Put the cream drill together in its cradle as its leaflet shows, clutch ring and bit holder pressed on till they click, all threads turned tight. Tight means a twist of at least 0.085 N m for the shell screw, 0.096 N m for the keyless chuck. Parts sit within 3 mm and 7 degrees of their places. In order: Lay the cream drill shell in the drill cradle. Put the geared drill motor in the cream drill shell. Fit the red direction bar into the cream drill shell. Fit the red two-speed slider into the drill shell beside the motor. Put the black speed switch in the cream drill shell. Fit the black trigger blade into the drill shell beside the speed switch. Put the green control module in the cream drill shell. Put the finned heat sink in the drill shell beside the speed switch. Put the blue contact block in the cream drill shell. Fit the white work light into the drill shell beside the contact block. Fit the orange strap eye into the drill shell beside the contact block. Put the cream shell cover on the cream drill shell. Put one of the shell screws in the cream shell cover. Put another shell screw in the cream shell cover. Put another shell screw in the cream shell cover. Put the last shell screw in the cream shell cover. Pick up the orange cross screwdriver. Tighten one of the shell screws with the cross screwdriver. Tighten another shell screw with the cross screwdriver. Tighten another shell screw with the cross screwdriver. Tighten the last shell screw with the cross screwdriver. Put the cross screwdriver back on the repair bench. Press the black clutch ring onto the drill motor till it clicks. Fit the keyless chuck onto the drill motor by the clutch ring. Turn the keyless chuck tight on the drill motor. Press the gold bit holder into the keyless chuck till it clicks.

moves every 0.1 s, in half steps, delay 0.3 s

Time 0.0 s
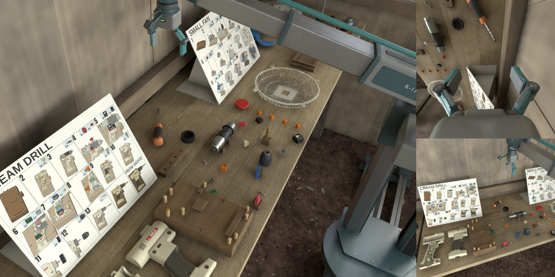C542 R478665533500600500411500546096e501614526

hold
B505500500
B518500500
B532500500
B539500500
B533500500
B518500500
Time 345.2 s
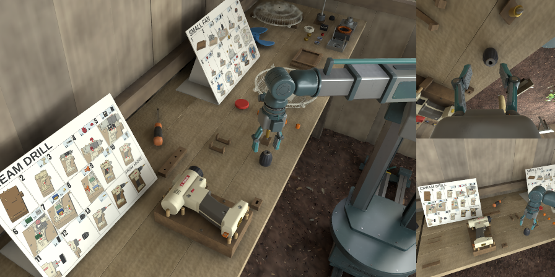C542 R558714476498600496596503526058e584658482

hold
hold
hold
R500510500
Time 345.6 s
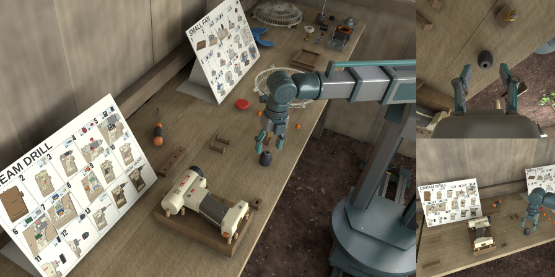C542 R560715476500600500595500530058e585659481

R498522498
R498538498
R500548498
R500552500
R500550500
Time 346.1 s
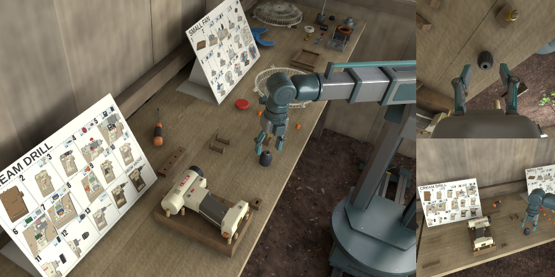C542 R560717476500600500595500530058e584660481

R500540500
R500528500
hold
hold
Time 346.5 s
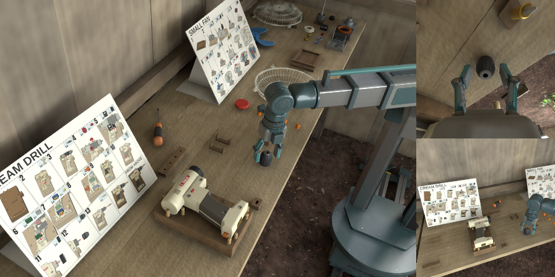C542 R560725476500600500595500530058e584667481

hold
R500500500500500500460
R500500500500500500460
R500500500500500500460
R500500500500500500460
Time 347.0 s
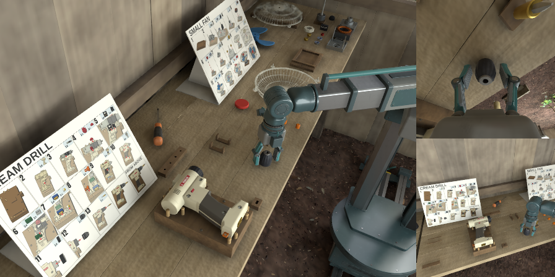C542 R560728476500600500595500530058e584670481

R500500500500500500460
R500500500500500500490
R500500500500500500490
R500500500500500500490
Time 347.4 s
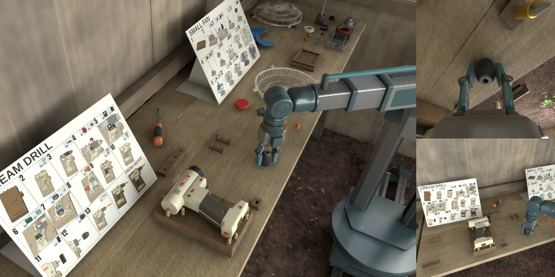C542 R560728476500600500595500530040e584670481

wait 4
R500496500
R500484500e500484500
R500466500e500466500
R500448500e500448500
R500432500e500434500
R500432500e500434500
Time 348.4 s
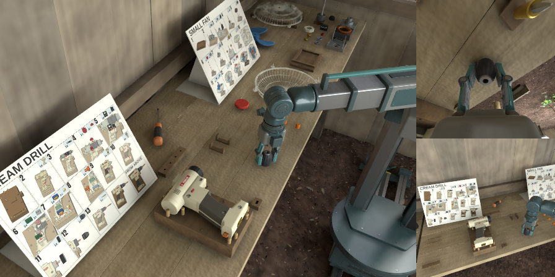C542 R560727476500600500595500530039e584669481

R500434500e500436500
R500442500e502442500
R500442500e500442500
R500442500e500442500
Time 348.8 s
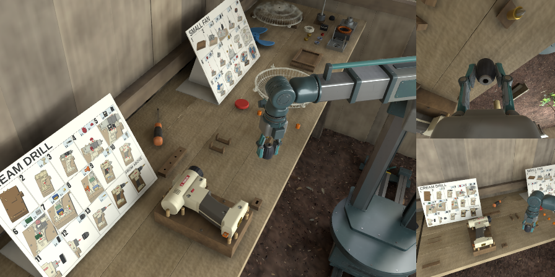C542 R560719476500600500595500530039e584660481

R500448500e500448500
R500462500e500460500
hold
hold
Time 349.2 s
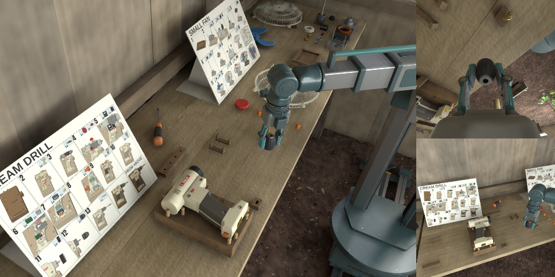C542 R560708476500600500595500530039e584651481

hold
hold
R493498497493504503500
R483502493486508508500
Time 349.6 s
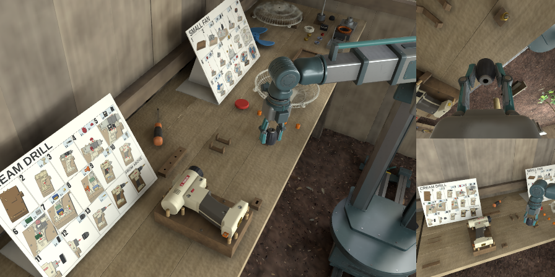C542 R560704476500600500595500530039e584646481

R458510484466518516500
R435516476447528523500
R415520468430536527500
R403520463418540527500
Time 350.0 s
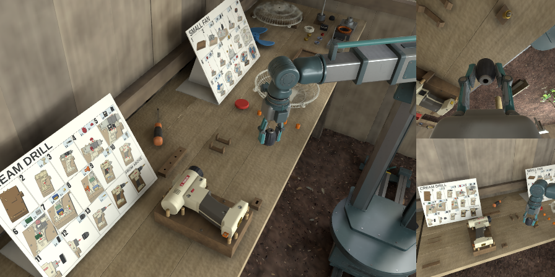C542 R558704475498600496596503527039e584646482

R400520461412540524500
R397518462408540521500
R397518464407536517500
R397518464404534514500
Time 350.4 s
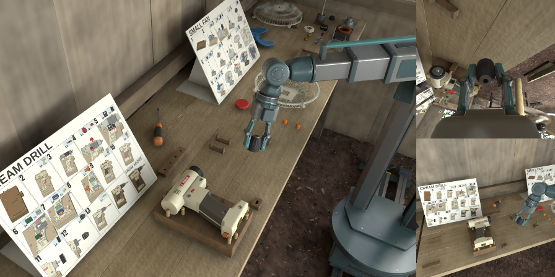C542 R545708470481590462597522504039e582652492

R396518466402528510500
R398518467401524508500
R400518469404518504500
R408516470408514503500
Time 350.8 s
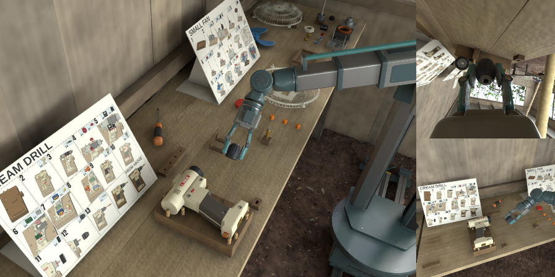C542 R529711464463559428593525473039e576669504

R427514476428508503500
R448510482451504503500
R474504489473502503500
hold
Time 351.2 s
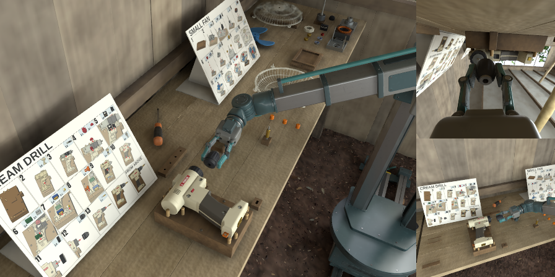C542 R514714458454515412589507455039e565693508

hold
hold
hold
hold
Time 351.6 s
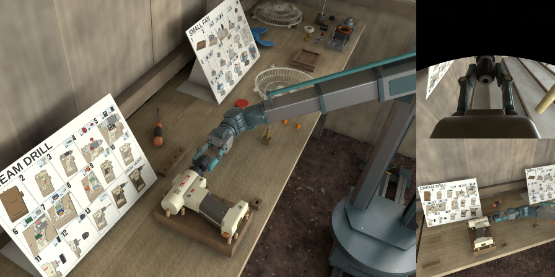C542 R509715456453500412588501453039e559705507

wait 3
R498498498
hold
R495500493
R494500491
R492500488
R492500486
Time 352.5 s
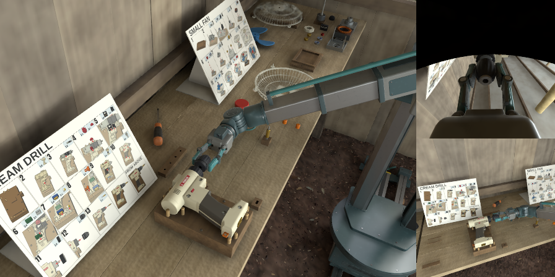C542 R509715456453500412588500453039e558705506

R494500489
R496500491
hold
R498498498
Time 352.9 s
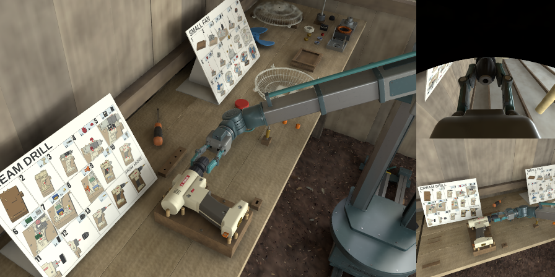C542 R507715454453500412588500453039e557705505

hold
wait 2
R498498498
R499498496
R497500493
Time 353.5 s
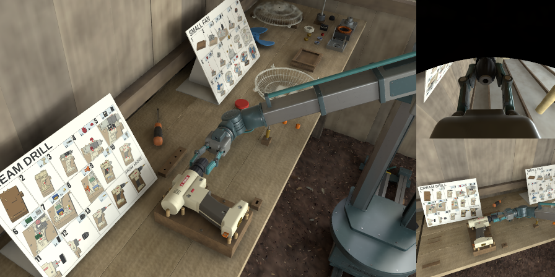C542 R507715453453500412588501453039e557705504

hold
R497498495496500491500
R498498498476500457500
R498498498455500414500
R500498498437500382500
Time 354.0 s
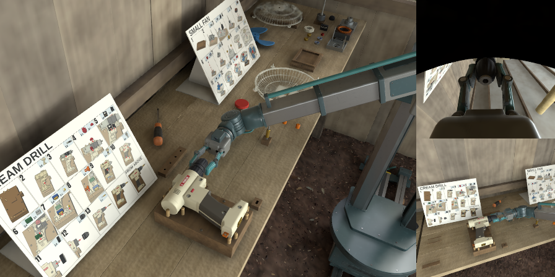C542 R507715453453500412588501453039e556705503

R500498498430500367500
R500500498426500362500
R500500498426500362500
R500500498426500362500
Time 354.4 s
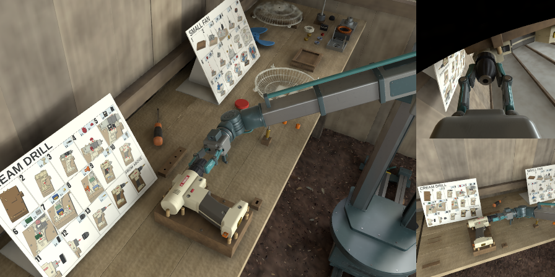C542 R506715452453500412581461457039e556705503

R500498498429500369500
R500498498447500403500
hold
hold
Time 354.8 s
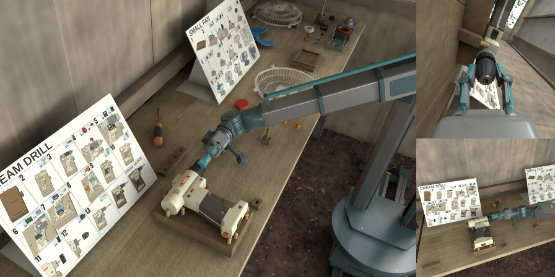C542 R506715452453501412526405485039e556705503

hold
hold
hold
R500498500498498500510
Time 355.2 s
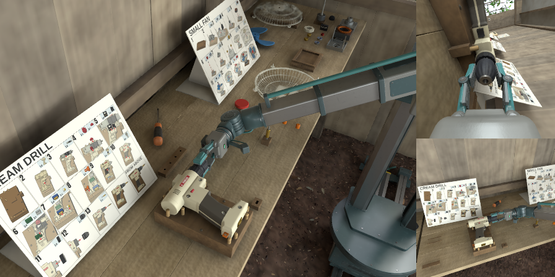C542 R506715452453501412485401507039e556705503

R500498500498498500509
hold
hold
R500502500
hold
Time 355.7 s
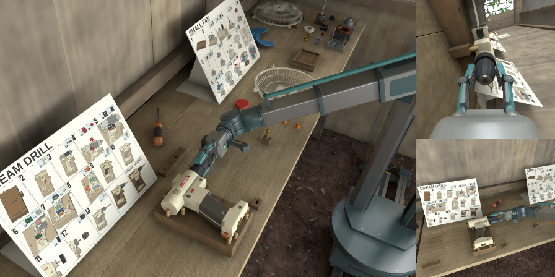C542 R506715452454501411484402508046e556705503

R500500500512500523500
R500500500533500563500
R500500500552500599500
R502500500564500622500
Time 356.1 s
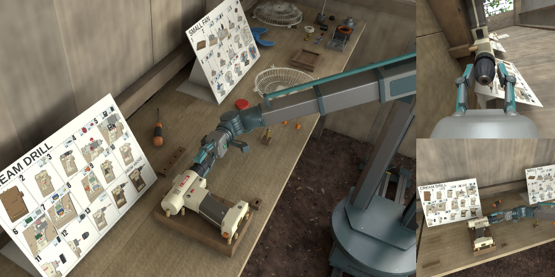C542 R506715452454500411484402508049e556705503

R502500500567500631500
R500500500568500633500
R500500500570500635500
R500500500570500635500
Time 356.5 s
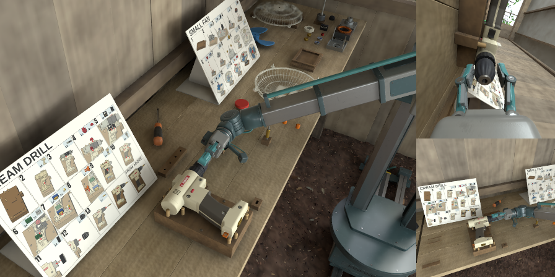C542 R506715452454501411535408481049e556705503

R500500500570500635500
R500500500570500633500
R500500500570500633500
R500500500570500633500
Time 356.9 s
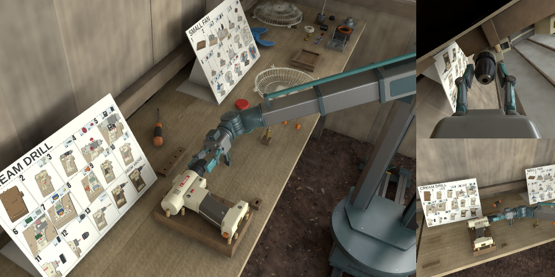C542 R507715452454500411580458458049e556705503

R500500500570500635500
R500500500570500635500
R500500500570500635500
R500500500570500633500
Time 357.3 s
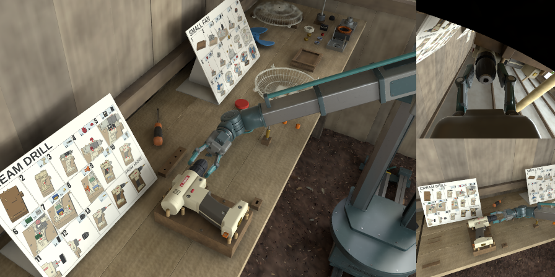C542 R507715452453500411577549459049e556705503

R500500500570500633500
R500500500570500633500
R500500500560500613500
R500500500539500573500
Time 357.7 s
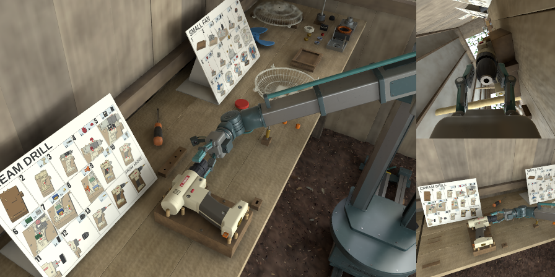C542 R507715452453500411528595485049e556705503

hold
hold
R500500500502500502460
R500500500500500500460
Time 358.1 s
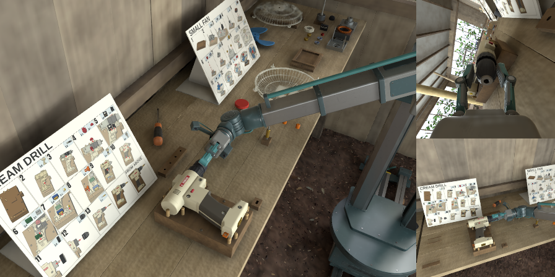C542 R507715452454500411465592518049e556705503

R500500500500500500460
R500498498500500500460
R500498498
hold
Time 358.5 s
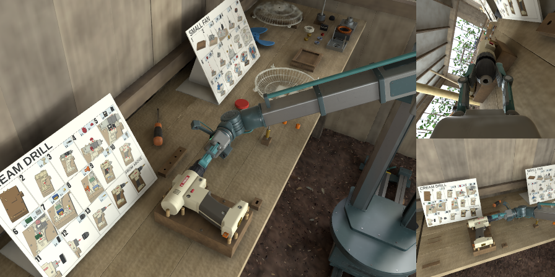C542 R506715452453500411461590521040e556705503

R500498498488500477500
R500498498467500439500
R500498498448500401500
R500498498436500378500
R500498498429500369500
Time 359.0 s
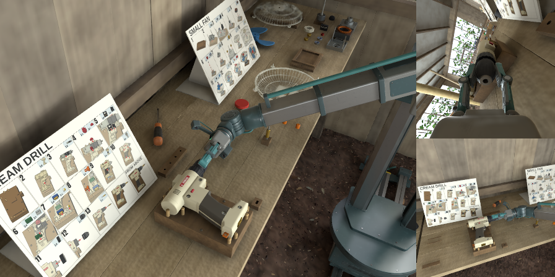C542 R506715452453500412463591520039e556705503

R500498498428500366500
R500498498428500366500
R500498498428500366500
R500498498428500366500
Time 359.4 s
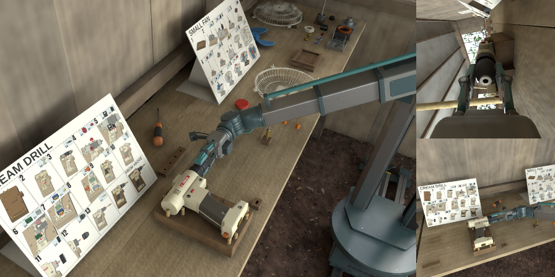C542 R506715452453501412511599495039e556705503

R500498498428500366500
R500498498428500366500
R500498498428500366500
R500498498430500365500
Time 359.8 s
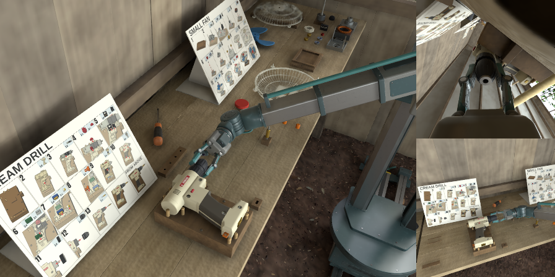C542 R506715452454501411578548460039e556705503

R500498498430500367500
R500498498430500367500
R500498498430500367500
R500498498428500366500
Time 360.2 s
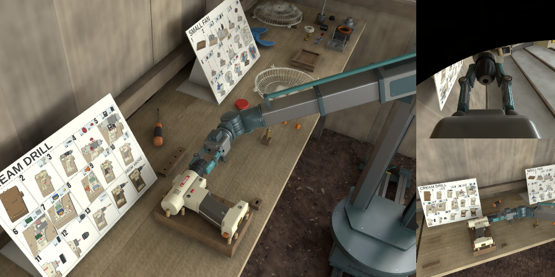C542 R506715452454500411583467456039e556705503

R500498500428500366500
R500498500440500387500
R498498500461500427500
hold
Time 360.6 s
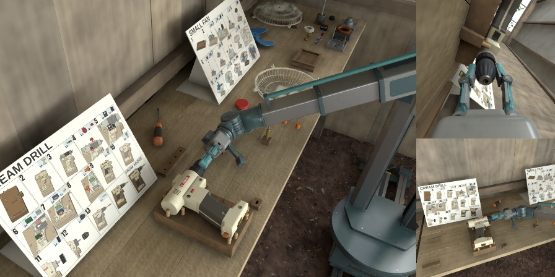C542 R507715452454501411534408482039e556705503

hold
hold
hold
R500498498498500500510
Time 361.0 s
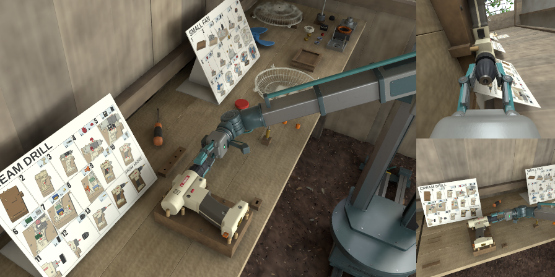C542 R507715452454501411485401507039e556705503

R500498498498500500509
hold
hold
R500502500503500507500
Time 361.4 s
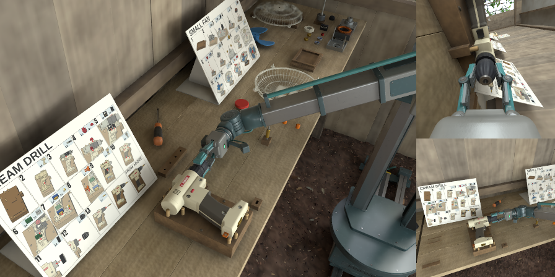C542 R506715452454501411484402508040e556705503

R500500500522500543500
R500500500544500582500
R500500500560500615500
R500500500567500629500
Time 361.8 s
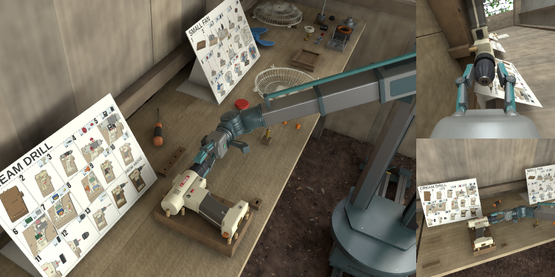C542 R506715452454500411485401507048e556705503

R500500500568500633500
R500500500570500633500
R500500500570500633500
R500500500570500633500
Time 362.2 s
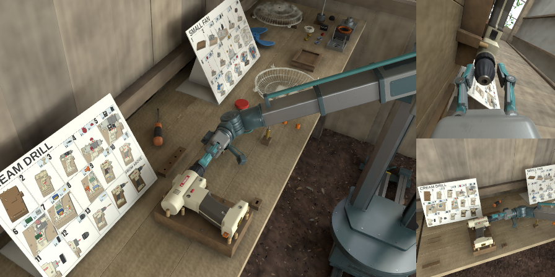C542 R506715452454500411543413477048e556705503

R500500500570500633500
R500500500570500635500
R500500500570500635500
R500500500570500635500
